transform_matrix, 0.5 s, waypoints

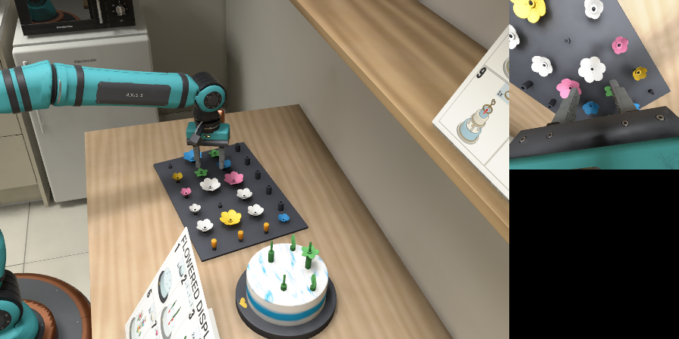R 649 237 94, 1 0 -100, -99 15 -1, 54. Camera 670 -948 982, 7 79 -61, 100 -8 1
matrix: -0.147 -0.989 0.005 0.649 -0.989 0.147 -0.002 0.237 0.001 -0.006 -1.000 0.094; gripper: 0.054

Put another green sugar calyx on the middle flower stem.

matrix: -0.082 -0.997 0.004 0.621 -0.997 0.082 0.000 0.291 0.000 -0.004 -1.000 0.050
